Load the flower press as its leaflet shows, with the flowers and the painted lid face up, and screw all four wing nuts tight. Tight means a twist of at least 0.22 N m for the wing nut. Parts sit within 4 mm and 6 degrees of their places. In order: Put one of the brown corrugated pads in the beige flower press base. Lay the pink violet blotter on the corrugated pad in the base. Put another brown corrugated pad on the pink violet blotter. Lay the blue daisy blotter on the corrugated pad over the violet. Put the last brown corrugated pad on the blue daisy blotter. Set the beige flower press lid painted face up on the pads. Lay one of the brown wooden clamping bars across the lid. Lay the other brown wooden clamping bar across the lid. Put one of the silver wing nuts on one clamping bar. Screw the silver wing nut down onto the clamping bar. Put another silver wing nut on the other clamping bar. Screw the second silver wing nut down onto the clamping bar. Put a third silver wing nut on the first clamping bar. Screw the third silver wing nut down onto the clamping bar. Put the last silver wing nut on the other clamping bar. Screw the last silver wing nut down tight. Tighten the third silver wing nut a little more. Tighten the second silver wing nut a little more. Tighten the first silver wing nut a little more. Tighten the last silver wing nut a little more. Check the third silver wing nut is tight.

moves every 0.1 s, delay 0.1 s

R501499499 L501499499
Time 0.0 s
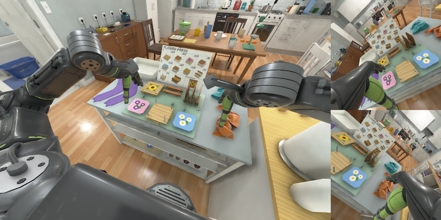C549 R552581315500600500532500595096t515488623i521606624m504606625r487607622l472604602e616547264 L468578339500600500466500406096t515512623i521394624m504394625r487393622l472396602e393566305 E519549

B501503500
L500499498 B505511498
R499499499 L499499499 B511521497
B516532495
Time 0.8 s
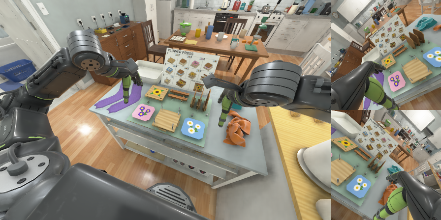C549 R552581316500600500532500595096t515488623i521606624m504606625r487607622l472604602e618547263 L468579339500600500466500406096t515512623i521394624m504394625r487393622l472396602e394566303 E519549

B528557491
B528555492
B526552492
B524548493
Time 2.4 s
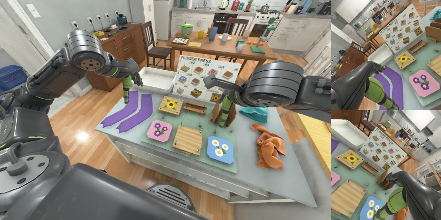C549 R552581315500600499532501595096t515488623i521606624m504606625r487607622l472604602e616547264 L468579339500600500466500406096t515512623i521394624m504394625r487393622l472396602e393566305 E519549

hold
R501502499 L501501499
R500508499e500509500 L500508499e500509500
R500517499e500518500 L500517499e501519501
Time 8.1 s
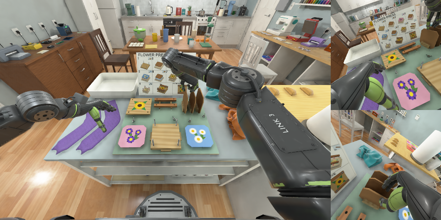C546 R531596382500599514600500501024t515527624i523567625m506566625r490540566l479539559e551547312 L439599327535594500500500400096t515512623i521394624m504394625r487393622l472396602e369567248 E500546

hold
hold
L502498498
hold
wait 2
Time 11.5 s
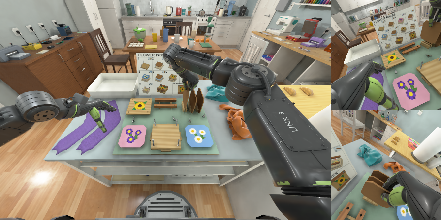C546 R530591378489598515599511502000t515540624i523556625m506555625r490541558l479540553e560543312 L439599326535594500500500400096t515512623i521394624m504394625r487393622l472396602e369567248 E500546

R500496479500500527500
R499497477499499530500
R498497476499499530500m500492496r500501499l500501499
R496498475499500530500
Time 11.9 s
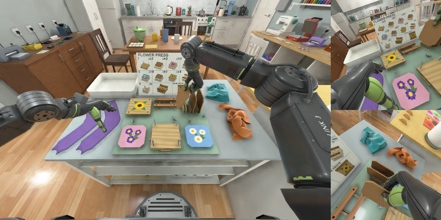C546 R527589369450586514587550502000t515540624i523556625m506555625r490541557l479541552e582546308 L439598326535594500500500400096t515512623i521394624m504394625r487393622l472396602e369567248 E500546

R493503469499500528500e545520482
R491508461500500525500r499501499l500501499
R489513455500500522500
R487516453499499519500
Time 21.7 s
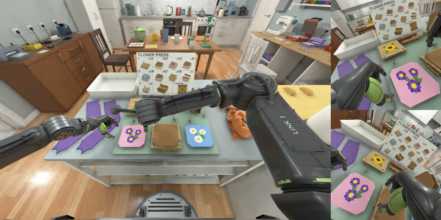C546 R477611326488599499499501600031t515516624i515580625m506543573r490540565l479539559e559554313 L437622326537593500500500400036t515488625i515418625m506456574r490460566l478460560e369570244 E500546

R501529500i500503500m500500501r500500501l500500501
R501516499i500502500
hold
hold
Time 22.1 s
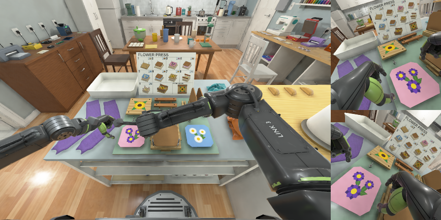C546 R476621326488599500499500600035t515512625i515582625m506543574r490540566l479539560e558559313 L437622326537593500500500400036t515488625i515418625m506456574r490460566l478460560e369570244 E500546

hold
hold
R502507499e500502500 L501507499
R502515499e500505500 L502515499
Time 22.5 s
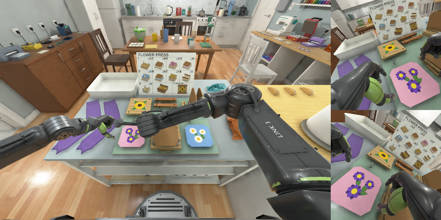C546 R476622326487599500499500600036t515512625i515582625m506543574r490540566l479539560e558560313 L437624326537593500500500400036t515488625i515418625m506456574r490460566l478460560e369571244 E500546

R501517500 L502517499500500499500
R501515500499500500500 L502515499
R500513499 L502512499
R499510499 L504510499
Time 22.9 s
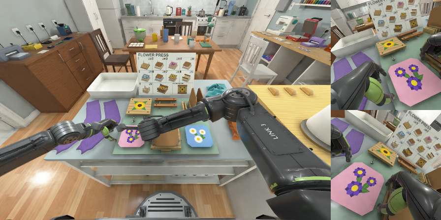C546 R476629326488599499499501600036t515512625i515582625m506543574r490540566l479539560e558563313 L438630326538592499499500400036t515488625i515418625m506456574r490460566l478460560e370573244 E500546

R498505499 L505505499
R497501499 L505501499
R496499499 L505499499
R496497499 L505497499
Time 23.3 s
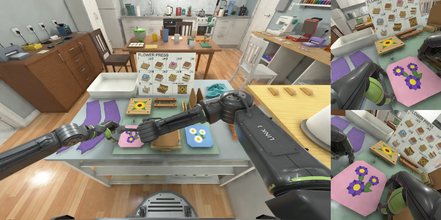C546 R475631326488599499499501600036t515512625i515582625m506543574r490540566l479539560e556565313 L440632326538592499500500400036t515488625i515418625m506456574r490460566l478460560e371576245 E500546

R498490499 L504490499
R499481499 L503481499
R500470499t502500500e500482501 L502469499
R501461499e502475502 L503461499
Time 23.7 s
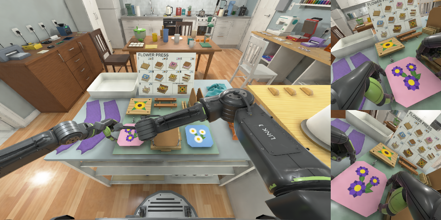C546 R474627326488599499499501600036t513512624i515582625m506543574r490540566l479539560e556563313 L440628326538593500500500400036t514488624i515418625m506456574r490460566l478460560e370575245 E500546

R504457499t503499500 L506457499t502500500e499490505
R510460498 L513460498
R524469500t503499500 L526470500
R538488499t503500500 L540487499t503500500
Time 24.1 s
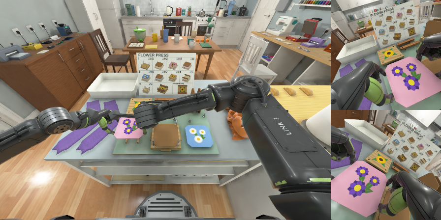C546 R477610326488599499499501600036t514512624i515582625m506543574r490540566l479539560e559553313 L443611327538593500500500400036t514488624i515418625m506456574r490460566l478460560e370571247 E500546

R544496500t503500500 L547495500
R545498500i501500500 L548497500
R545499499t503500500e544496487 L547498498t503500500
R544499498t504500500 L547498498t504500500
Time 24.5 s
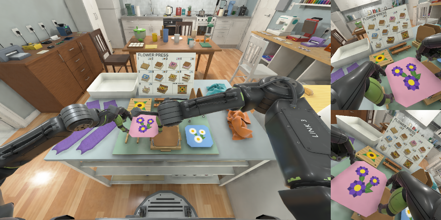C546 R498608327487599499499501600036t514512624i515582625m506543574r490540566l479539560e581550308 L463609327538593500500500400036t514488624i515418625m506456574r490460566l478460560e381588266 E500546

R544498498 L547499498e536520538
R542499499 L545500499
R533505499 L536505499
R521510498 L525509498
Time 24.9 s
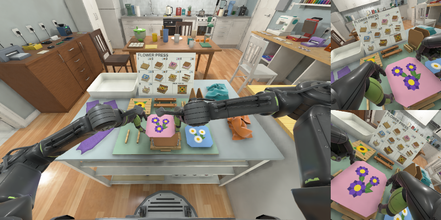C546 R514609327487599499499501600036t514512624i515582625m506543574r490540566l479539560e595550302 L479609327538592500500500400036t514488624i515418625m506456574r490460566l478460560e392594277 E500546

R509507498 L513507498500501500500
Rt504500500
R499499498
Lt504500500i501500500
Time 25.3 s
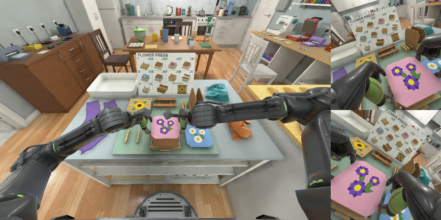C546 R518611327488599499499501600036t515512624i515582625m506543574r490540566l479539560e601552298 L483612326538593500499500400036t514488624i515418625m506456574r490460566l478460560e397597280 E500546

Rt504500501
R499499499
R499501499501500499500 L502502499501500499500
R498503498502500499500t505500500i501500501 L502506498501500498500
R498506498501500499500 L501508498t504499501
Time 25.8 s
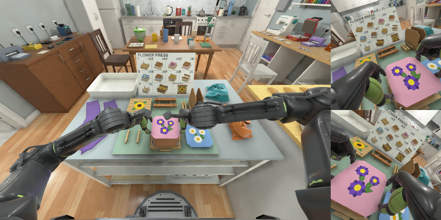C546 R518612327489599500499500600036t515511625i515582625m506543574r490540566l479539560e601553299 L483612326538592500499501400036t515488624i515418625m506456574r490460566l478460560e397598280 E500546

R498507498 L502508499
R499508499t503501500i501499500 L502509499
R499509499t501507499i501494499m500500499r500500499l500500499 L502510499
R498513499t501512499i501488499m500500497r500500497l501500497 L502513499
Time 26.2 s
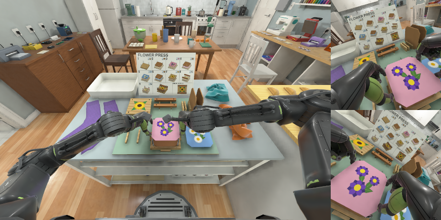C546 R518616327489599500499500600035t515512624i515581626m506543574r490540566l479539560e600555299 L483617326539592500499501400036t515488625i515418625m506456574r490460566l478460560e396600277 E500546

R498517498t501513499i501488499e496508502 L502518498
R498519498t501506500i500495500m500500497r500500497l501501497 L502520498t504500500i501500501
R498519498t501499500i500501500m500500497r500500497l501500497 L502519499
R498515499t502495501i500504500m500500497 L502514499
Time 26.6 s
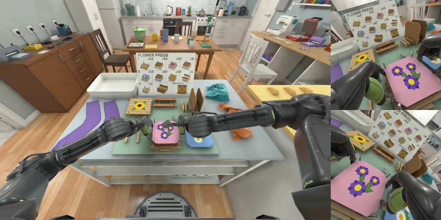C546 R518624327489599500499500600022t513521624i515573625m506543570r490540562l479539556e599560300 L483625326539592500500501400036t515488625i515418626m506456574r490460566l478460560e396603273 E500546

R499509499t502495501i500504500m500500497r500501498l500501498 L502509498t502499500
R499504498t502495500i500504500m500500499l500501500 Lt501494499i501506499m500500499r500500498l501500499
Rt502495500i500504500m500500501r500501500 Lt500488498i501512498m500500497r500500497l501500497
Ri500504500m500500502r500500502l500500502 L502501499t500485498i501515498
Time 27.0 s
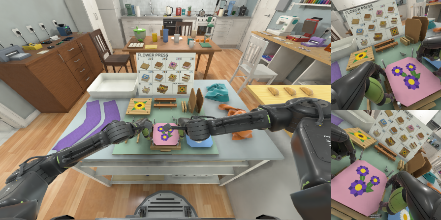C546 R518627327489599500499500600029t513516624i514577625m506543568r490541561l479540555e599562300 L483627326539592500500501400029t515484624i515423625m506456573r490460565l479460559e396604272 E500546

Rt502497500i501503500m500500503 Lt500492499i500507499m500500497r500500497l500500497
R501498500r500500502l500499502 L500500499t500502501i500497501m500500497r500500497l500500498
R507496500m500500502r500500502 L493497499t500506501i500493501m500500497l500500498
R514491499i500502500l500500502 L486492499t500507501i500493501m500500497r500499498l500500498
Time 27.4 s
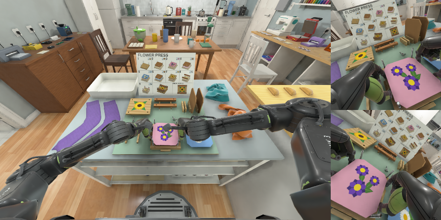C546 R519627327489599500499500600033t515514624i515580625m506543571r490541563l479539557e600561299 L482627326540592500499501400023t515479624i516426625m506456569r491460561l479460556e395603272 E500546

R516477499t501498500i500502500m500500503r500500502l500500502 L484477499t500506500i500495500m500500505r499499504l500501504
R516462499t500498500r500500502e518474487 L485462499t500507500i500494500r499500505e486478506
R521453499l500500501e522468481 L480453499
R526453499 L474453499m500500502r500500502
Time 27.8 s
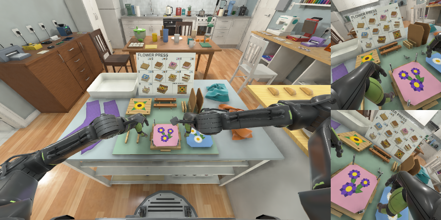C546 R526613327489599500499499600035t515512624i515581625m506543574r490541565l478539559e608552293 L475613326539592501499501400034t515487624i516419625m506456574r490460565l479461559e388594272 E500546

R525463499 L475462499
R520476499l501500501 L480475499
R512488500 L489487499
R504495500
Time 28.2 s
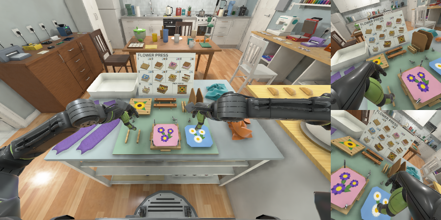C546 R535602327489599500499499600036t515512624i515581625m506543574r490541566l479539559e615547285 L466602326539592501499501400036t515488624i516418625m506457574r490460566l479461560e383587271 E500546

hold
hold
L500499499
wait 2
L499499499
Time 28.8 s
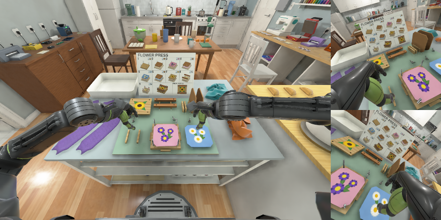C546 R535601327489599500499500600036t515512624i515581625m506543574r490541566l479539560e616547284 L466602326539592500499501400036t515488624i516418625m506457574r490460566l479461560e382586270 E500546

hold
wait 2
Ri500502500m500500501
Rt500494501i501508501m499501512
Rt500489501i504514501m499513534
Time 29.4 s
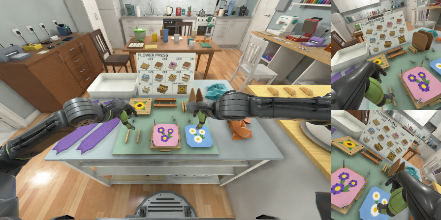C546 R535601327489599500499500600036t515512624i515583625m506543575r490541566l479539560e616547284 L466602326539592500499501400036t515488624i516418625m506457574r490460566l479461560e382586270 E500546

Rt500482500i507520499m499544547
Rt501483499i506513499m501557537
Rt500488498i504509498m501549516
Rt500494498m501521501
